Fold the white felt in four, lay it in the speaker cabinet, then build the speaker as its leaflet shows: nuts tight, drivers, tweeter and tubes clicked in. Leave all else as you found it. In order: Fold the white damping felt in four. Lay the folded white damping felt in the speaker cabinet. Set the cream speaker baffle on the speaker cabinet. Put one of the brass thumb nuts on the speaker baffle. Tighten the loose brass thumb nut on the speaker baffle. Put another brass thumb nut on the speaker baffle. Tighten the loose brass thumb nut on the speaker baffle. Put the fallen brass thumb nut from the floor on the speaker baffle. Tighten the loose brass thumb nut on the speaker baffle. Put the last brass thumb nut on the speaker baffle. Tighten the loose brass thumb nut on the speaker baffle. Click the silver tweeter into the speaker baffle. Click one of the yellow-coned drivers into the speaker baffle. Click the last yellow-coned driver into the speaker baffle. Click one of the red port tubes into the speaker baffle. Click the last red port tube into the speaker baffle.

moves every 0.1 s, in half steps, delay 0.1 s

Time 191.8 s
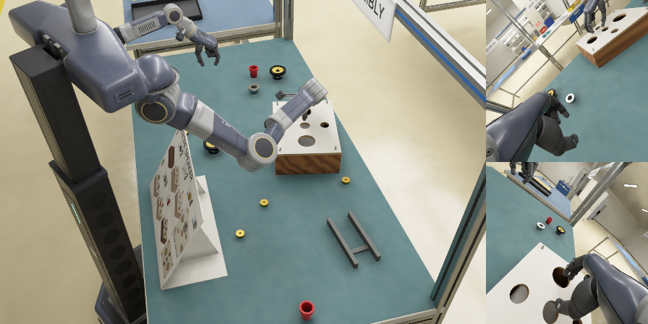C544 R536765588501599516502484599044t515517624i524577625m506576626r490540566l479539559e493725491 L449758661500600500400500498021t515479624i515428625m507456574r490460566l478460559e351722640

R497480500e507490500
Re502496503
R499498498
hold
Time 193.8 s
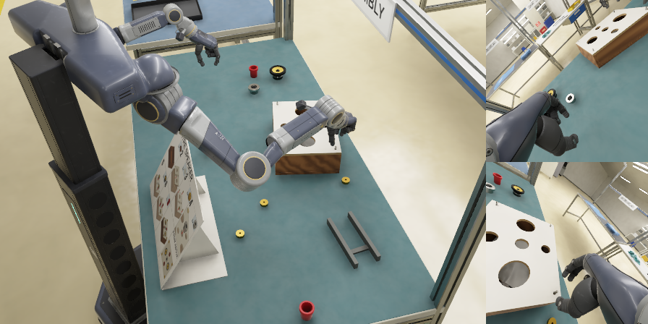C544 R560763545503600504555495583038t515520625i524573626m506573625r490540566l479539560e488722470 L449758661500600500400500498021t515479624i515428625m507456574r490460566l478460559e351722640

R535566430494534505500e489514498
R523578454495524504500e489520508
R512578476497512500500e491522514
R503564490499506498500
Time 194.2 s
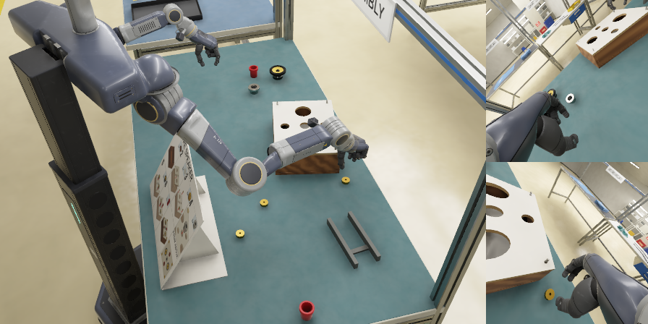C544 R567778532500600500572500570038t515520625i524573626m506573625r490540566l479539560e485725468 L449758661500600500400500498021t515479624i515428625m507456574r490460566l478460559e351722640

R499542496
R497520500
hold
hold
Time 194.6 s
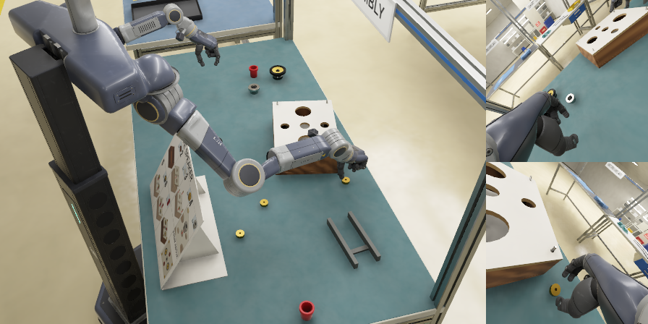C544 R567786531500600500573500568038t515520625i524573626m506573625r490540566l479539560e484728470 L449758661500600500400500498021t515479624i515428625m507456574r490460566l478460559e351722640

hold
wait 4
R498512501
R498528501
R497534502
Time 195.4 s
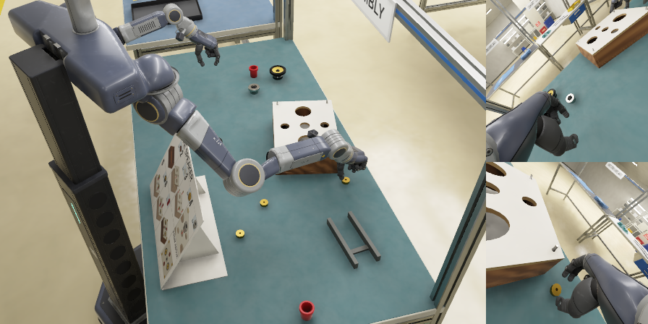C544 R567788531500600500573500569038t515520625i524573626m506573625r490540566l479539560e483728471 L449758661500600500400500498021t515479624i515428625m507456574r490460566l478460559e351722640

R497532500
R497528500
R497522500
R497512500500500500500
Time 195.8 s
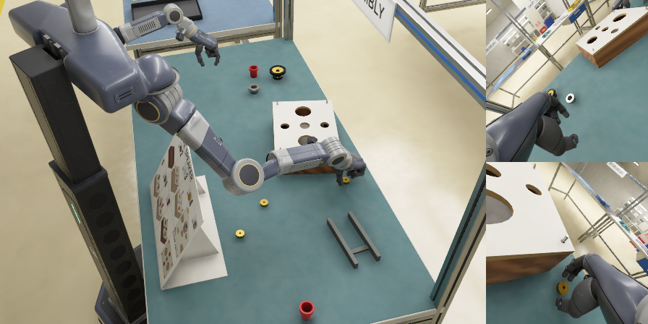C544 R567795532500600500573500569038t515520625i524573626m506573625r490540566l479539560e483730474 L449758661500600500400500498021t515479624i515428625m507456574r490460566l478460559e351722640

hold
hold
Rt500505500i500495500m500496500
Rt500506500i500494500m500495500
Rt500506500i500494500m500495500
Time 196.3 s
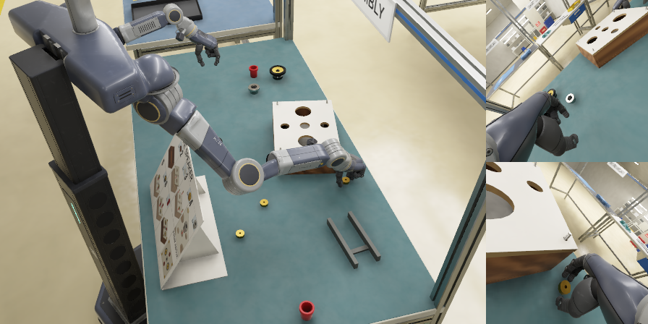C544 R567797532500600500573500569034t515522625i524571626m506571625r490540566l479539560e483731474 L449758661500600500400500498021t515479624i515428625m507456574r490460566l478460559e351722640

Rt500506500i500494500m500495500
Rt500505500i500494500m500495500
Rt500505500i500494500m500495500
Rt500506500i500494500m500495500
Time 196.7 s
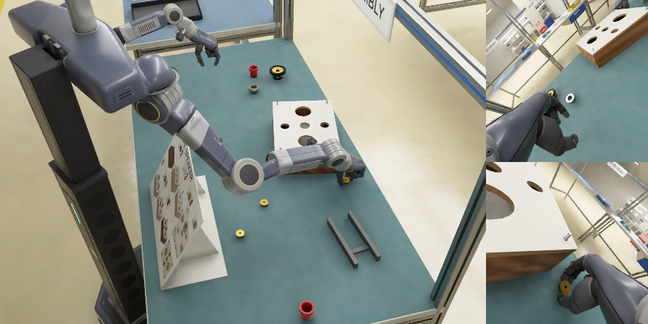C544 R567796532500600500573500569022t515528625i524564626m506565626r490540566l479539560e483731474 L449758661500600500400500498021t515479624i515428625m507456574r490460566l478460559e351722640

Rt501506498i500497499m500498499
Rt501512496i499495498m500496498r500500498l500500498
R499500498t502518494i498493497m500493496r500500497l501500497
Rt502518494i498492497m500492496
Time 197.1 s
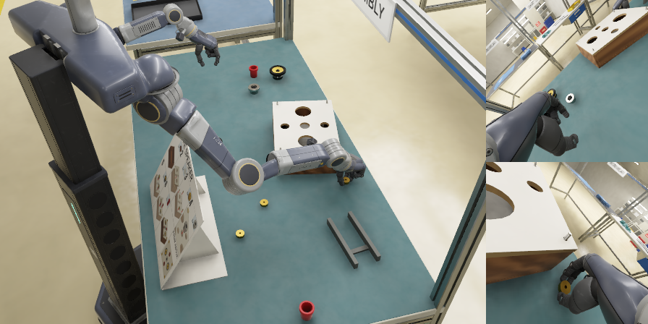C544 R567797532500600500573500569019t515529624i524562626m506564626r490540565l479539559e483731474 L449758661500600500400500498021t515479624i515428625m507456574r490460566l478460559e351722640

Ri498491497m500491497r500500497l501501497
R499498498500498500500t501517495r500500497
Rl500500498
R497498500500500500500r500500497l500500498
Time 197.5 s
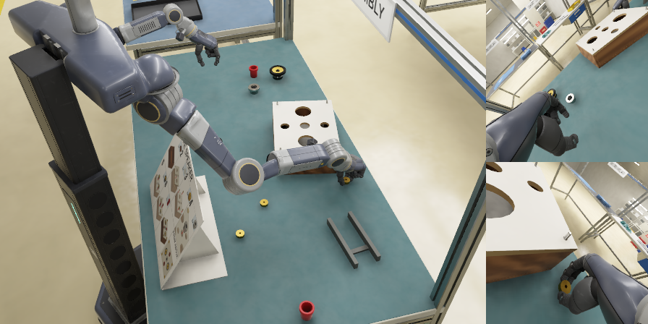C544 R567797531500600500572500569018t515530624i523562625m506564626r490540561l479540555e483731474 L449758661500600500400500498021t515479624i515428625m507456574r490460566l478460559e351722640

hold
Ri499491497r500501497l500501498
hold
R497494500
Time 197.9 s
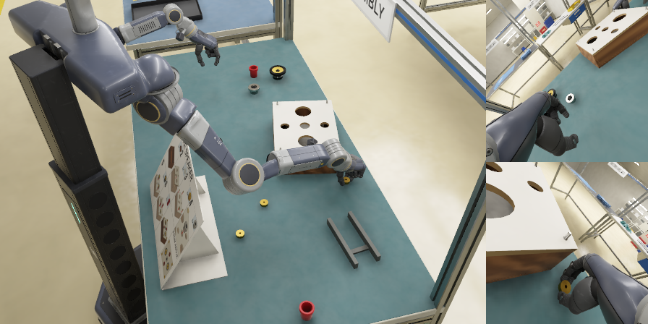C544 R567797531500600500572500569018t515530624i524562625m506564626r490541558l479540553e483731474 L449758661500600500400500498021t515479624i515428625m507456574r490460566l478460559e351722640

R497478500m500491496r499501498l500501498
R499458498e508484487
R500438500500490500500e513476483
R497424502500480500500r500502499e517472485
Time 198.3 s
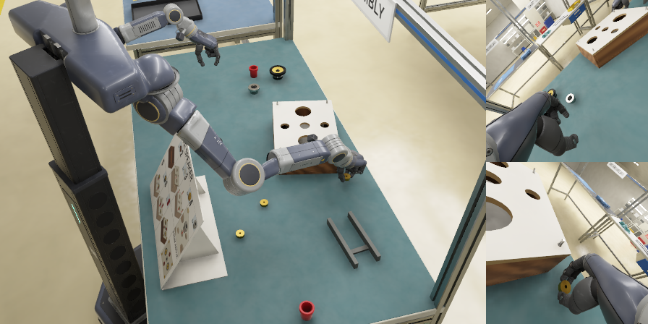C544 R567791531500600500572500570018t515530624i524562625m507564625r490542556l478542551e483729473 L449758661500600500400500498021t515479624i515428625m507456574r490460566l478460559e351722640

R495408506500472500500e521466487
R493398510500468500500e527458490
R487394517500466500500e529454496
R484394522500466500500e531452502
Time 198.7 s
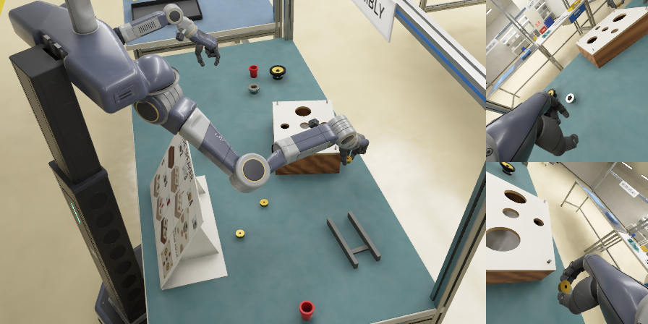C544 R566771533500600500555500583018t515530624i524562625m507564625r490543556l478542551e487722469 L449758661500600500400500498021t515479624i515428625m507456574r490460566l478460559e351722640

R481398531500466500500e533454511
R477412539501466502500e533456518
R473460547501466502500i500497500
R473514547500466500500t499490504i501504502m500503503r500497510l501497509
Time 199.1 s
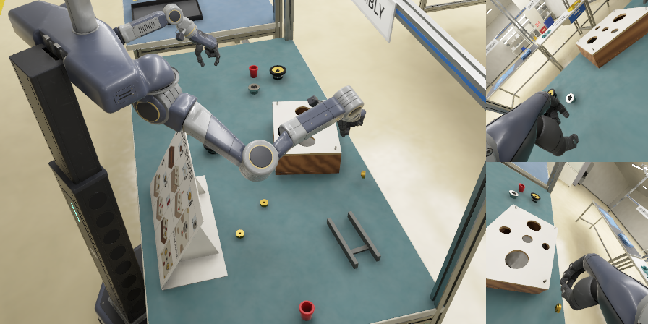C544 R562751541501600500532500595000t516544620i523555623m506555622r490543556l478542551e494713470 L449758661500600500400500498021t515479624i515428625m507456574r490460566l478460559e351722640

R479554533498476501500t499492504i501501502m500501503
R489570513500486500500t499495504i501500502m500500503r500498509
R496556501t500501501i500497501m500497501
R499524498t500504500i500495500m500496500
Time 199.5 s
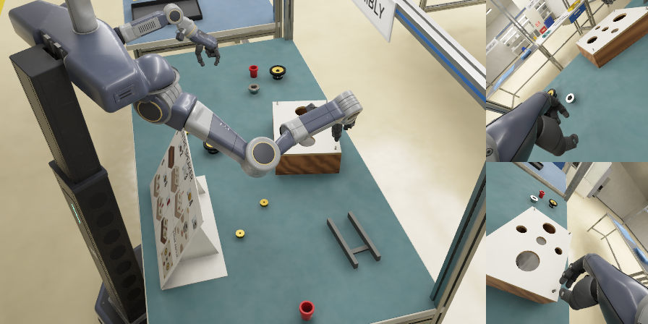C544 R558763547500600500516500599004t515537624i524556626m506557625r490540566l479538560e494716476 L449758661500600500400500498021t515479624i515428625m506456574r490460566l478460559e351722640

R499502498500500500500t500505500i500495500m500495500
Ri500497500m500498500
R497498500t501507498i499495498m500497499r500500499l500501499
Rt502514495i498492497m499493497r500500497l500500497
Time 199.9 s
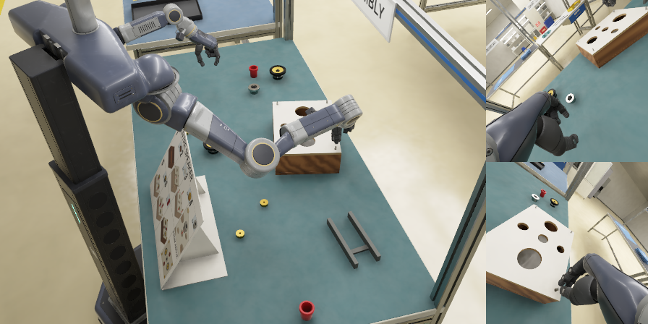C544 R559764547500600500516500599000t515541625i524551626m506553625r490540566l479539560e494717477 L449758661500600500400500498021t515479624i515428625m507456574r490460566l478460559e351722640

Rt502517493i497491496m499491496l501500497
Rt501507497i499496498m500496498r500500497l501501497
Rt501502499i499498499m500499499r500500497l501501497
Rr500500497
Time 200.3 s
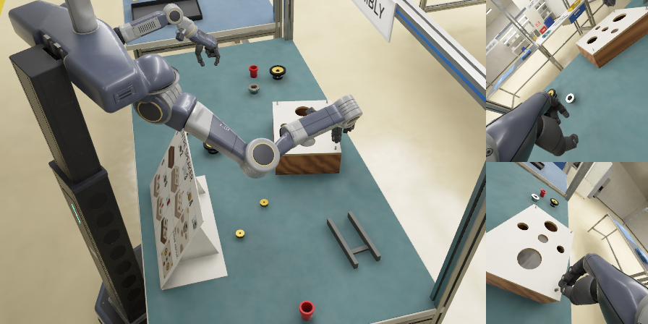C544 R559764547500600500516500599000t515543624i524550625m506551625r490540563l479539556e494717477 L449758661500600500400500498021t515479624i515428625m507456574r490460566l478460559e351722640

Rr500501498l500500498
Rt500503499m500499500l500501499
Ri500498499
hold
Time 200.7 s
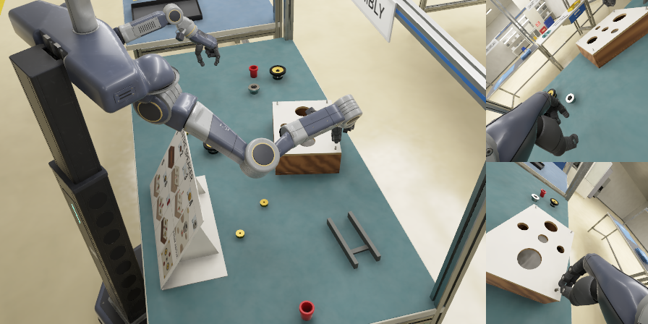C544 R559764547500600500516500599000t515543624i524551625m506551625r490541560l479540554e494717477 L449758661500600500400500498021t515479624i515428625m507456574r490460566l478460559e351722640

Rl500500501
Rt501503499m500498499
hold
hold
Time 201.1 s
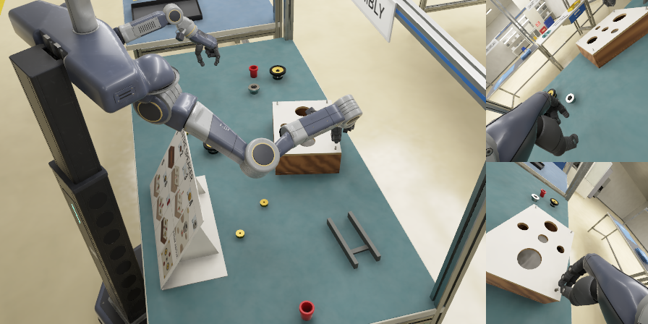C544 R559764547500600500516500599000t515543624i524550625m506551625r490541560l479541555e494717477 L449758661500600500400500498021t515479624i515428625m507456574r490460566l478460559e351722640

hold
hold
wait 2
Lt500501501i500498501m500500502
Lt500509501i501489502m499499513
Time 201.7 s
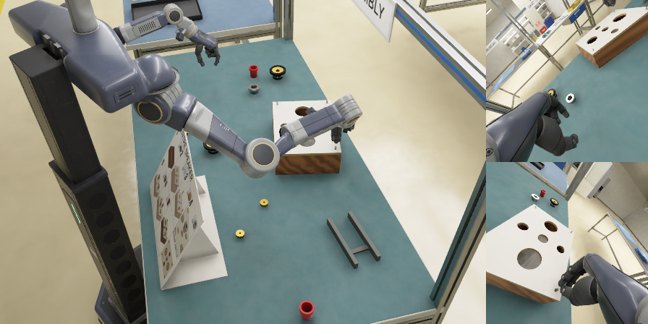C544 R559764547500600500516500599000t515543624i524550625m506551625r490541560l479541555e494717477 L449758661500600500400500498022t515479624i515428625m507456574r490460566l478460559e351722640

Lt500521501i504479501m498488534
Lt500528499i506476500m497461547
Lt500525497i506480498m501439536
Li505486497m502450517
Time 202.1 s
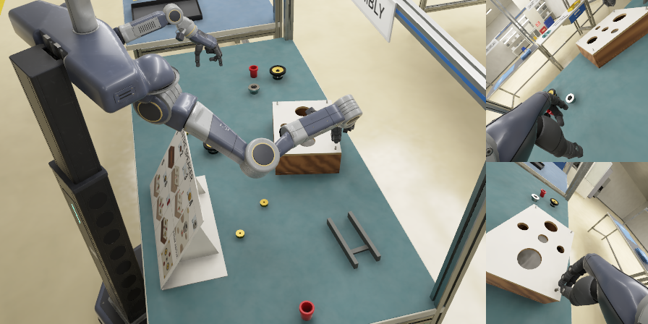C544 R559764547500600500516500599000t515543624i524550625m506551625r490541560l479541555e494717477 L449758661500600500400500498068t515503625i520404627m504435618r490460566l478460559e351722640

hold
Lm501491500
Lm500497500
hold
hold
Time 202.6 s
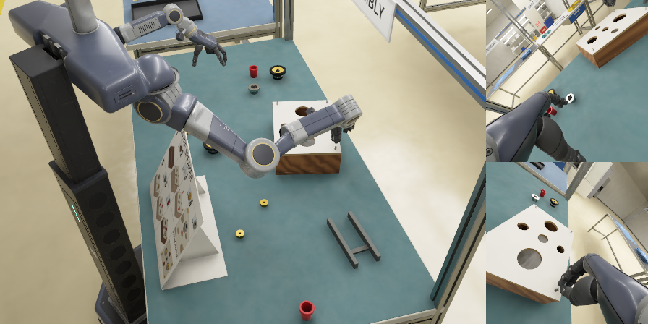C544 R559764547500600500516500599000t515543624i524550625m506551625r490541560l479541555e494717477 L449758661500600500400500498096t515512623i523396625m506394626r490460566l478460559e351722640

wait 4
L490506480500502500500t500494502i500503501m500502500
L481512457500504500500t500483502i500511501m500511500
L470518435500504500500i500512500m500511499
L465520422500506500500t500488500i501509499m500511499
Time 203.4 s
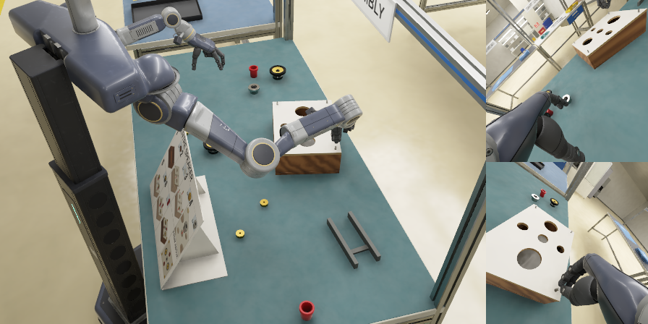C544 R559764547500600500516500599000t515543624i524550625m506551625r490541560l479541555e494717477 L447760655500600500400500500085t515502625i523404626m506400626r490460566l478460559e348724638

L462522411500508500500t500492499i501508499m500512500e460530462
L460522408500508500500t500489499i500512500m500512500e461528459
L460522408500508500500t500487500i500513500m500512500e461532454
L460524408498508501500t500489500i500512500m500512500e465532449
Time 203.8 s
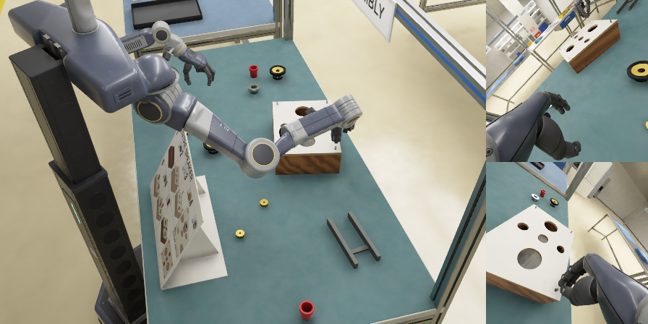C544 R559764547500600500516500599000t515543624i524550625m506551625r490541560l479541555e494717477 L439765636500600501400500505058t515489624i524417625m506415625r490460566l478460559e339732630

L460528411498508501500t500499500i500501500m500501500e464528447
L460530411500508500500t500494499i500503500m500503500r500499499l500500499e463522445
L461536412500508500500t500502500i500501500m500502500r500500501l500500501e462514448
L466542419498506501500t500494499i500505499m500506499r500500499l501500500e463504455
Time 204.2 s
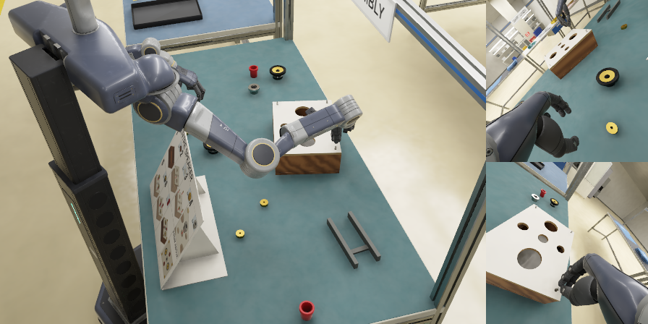C544 R559764547500600500516500599000t515543624i524550625m506551625r490541560l479541555e494717477 L431771616501600501401500511044t515481624i524423625m506421625r490460565l478460559e331738617

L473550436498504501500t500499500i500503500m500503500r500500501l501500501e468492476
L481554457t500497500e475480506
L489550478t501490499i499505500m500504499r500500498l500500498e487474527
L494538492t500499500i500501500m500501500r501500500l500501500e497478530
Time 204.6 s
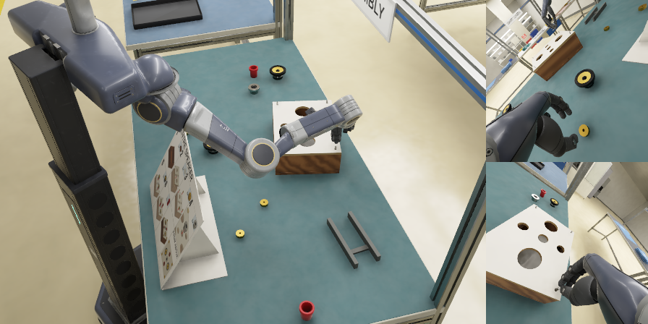C544 R559764546500600500516500599000t515543624i524550625m506551625r490541560l479541555e494717477 L426782604500600501401500513037t515478624i524427625m506425625r490460566l479461560e323737612

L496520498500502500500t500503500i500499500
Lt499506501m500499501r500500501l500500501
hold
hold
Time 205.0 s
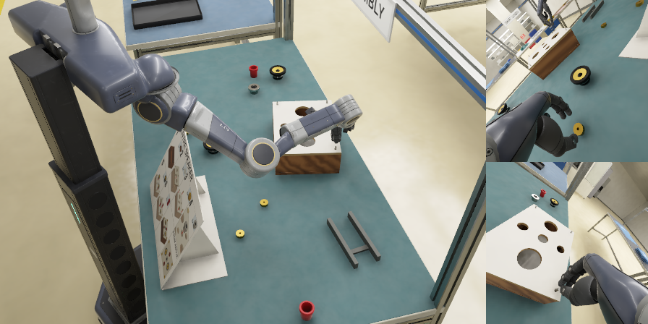C544 R559764547500600500516500599000t515543624i524550625m506551625r490541560l479541555e494717477 L425786603500600500401500514037t515479624i524427625m506426625r490460566l479461559e322734616

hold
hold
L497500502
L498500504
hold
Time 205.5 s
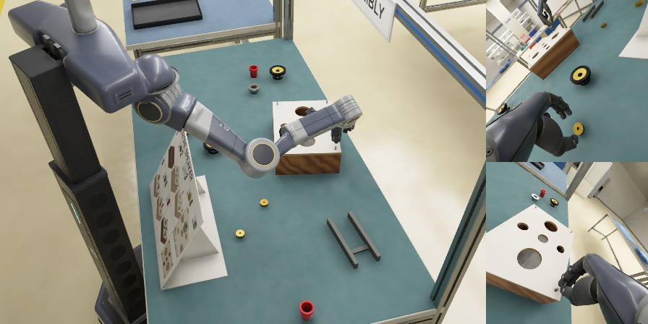C544 R559764547500600500516500599000t515543624i524550625m506551625r490541560l479541555e494717477 L425786604500600500401500514038t515479624i524427625m506426625r490460566l479461559e322733616

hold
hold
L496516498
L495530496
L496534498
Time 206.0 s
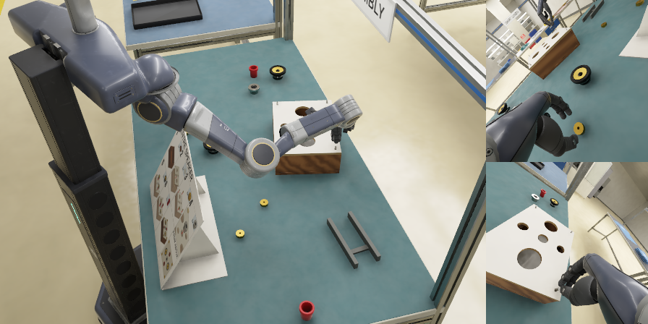C544 R559764547500600500516500599000t515543624i524550625m506551625r490541560l479541555e494717477 L425788604500600500401500514038t515479624i524427625m506426625r490460566l479461559e322733616

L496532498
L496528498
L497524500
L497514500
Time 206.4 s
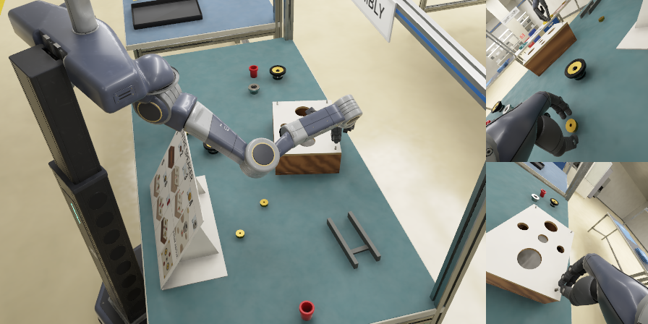C544 R559764547500600500516500599000t515543624i524550625m506551625r490541560l479541555e494717477 L425795603500600500401500514038t515479624i524427625m506426625r490460566l479461559e322734615

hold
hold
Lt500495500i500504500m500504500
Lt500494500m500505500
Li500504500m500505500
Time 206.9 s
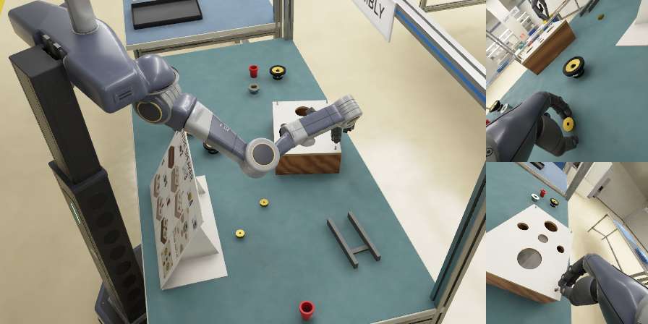C544 R559764547500600500516500599000t515543624i524550625m506551625r490541560l479541555e494717477 L425797603500600500401500514036t515479624i524427625m506427625r490460566l479461559e322734615

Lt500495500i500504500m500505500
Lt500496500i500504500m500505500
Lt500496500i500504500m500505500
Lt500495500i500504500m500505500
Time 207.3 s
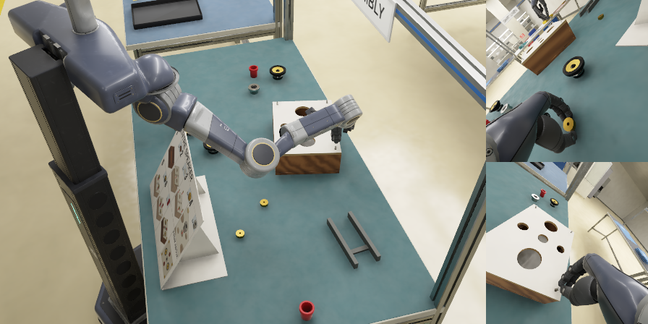C544 R559764547500600500516500599000t515543624i524550625m506551625r490541560l479541555e494717477 L425797603500600500401500514024t515473625i524433625m506434625r490460566l479461559e322734615

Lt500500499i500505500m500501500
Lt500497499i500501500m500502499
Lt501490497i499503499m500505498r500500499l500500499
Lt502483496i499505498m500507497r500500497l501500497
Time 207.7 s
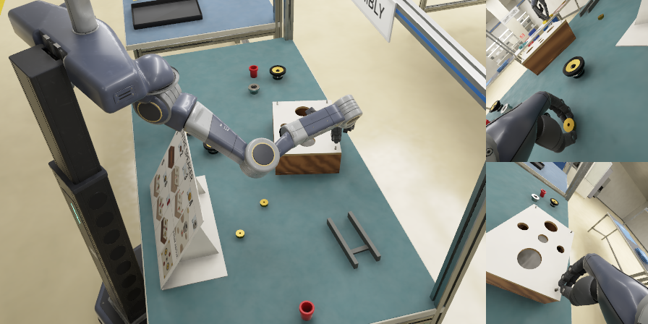C544 R559764547500600500516500599000t515543624i524550625m506551625r490541560l479541555e494717477 L425797603500600500401500514021t515473624i524436626m506436626r490460566l479461559e322734615

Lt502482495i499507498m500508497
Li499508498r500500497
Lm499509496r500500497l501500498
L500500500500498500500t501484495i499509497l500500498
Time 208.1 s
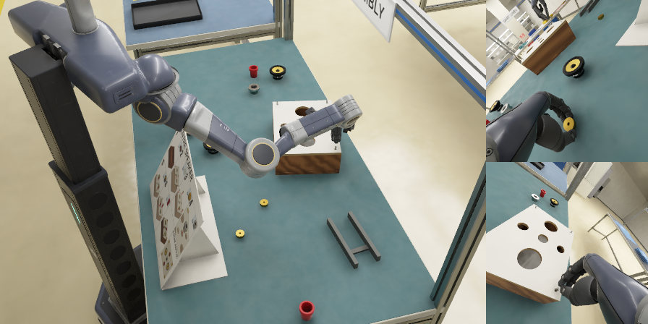C544 R559764547500600500516500599000t515543624i524550625m506551625r490541560l479541555e494717477 L425797603500600500401500514018t515470624i524435625m507437625r490460563l479461557e322734615

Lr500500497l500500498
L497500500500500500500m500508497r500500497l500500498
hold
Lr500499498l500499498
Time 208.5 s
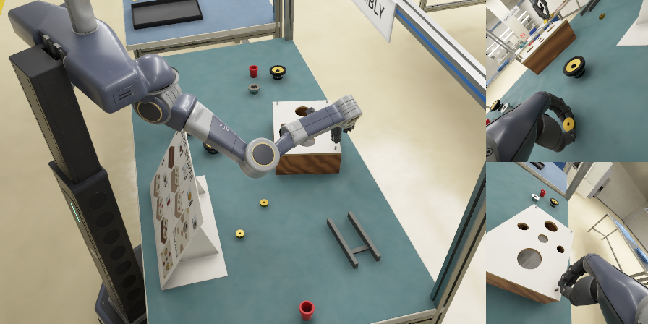C544 R559764547500600500516500599000t515543624i524550625m506551625r490541560l479541555e494717477 L425797603500600500401500513018t515470624i524436625m506437625r490460559l479461554e322734614

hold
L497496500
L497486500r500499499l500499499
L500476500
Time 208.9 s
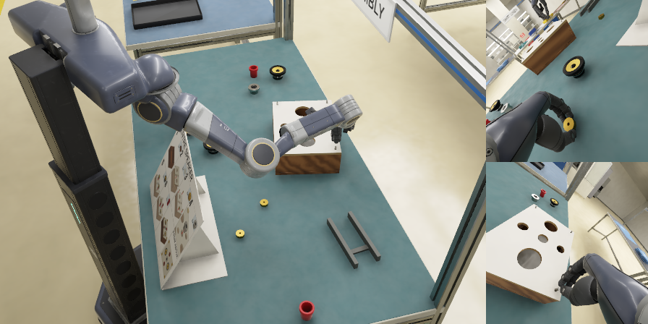C544 R559764547500600500516500599000t515543624i524550625m506551625r490541560l479541555e494717477 L425796603500600500401499514018t515470624i524436625m506437625r490459558l479460552e322734615

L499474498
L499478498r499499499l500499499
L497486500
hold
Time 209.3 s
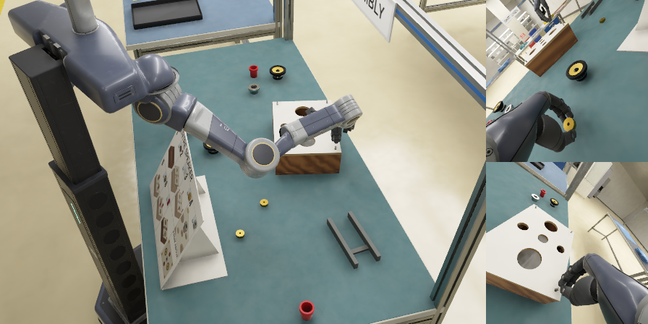C544 R559764547500600500516500599000t515543624i524550625m506551625r490541560l479541555e494717477 L425792603500600500401500514018t515470624i524436625m506437625r490459557l478459551e322734615

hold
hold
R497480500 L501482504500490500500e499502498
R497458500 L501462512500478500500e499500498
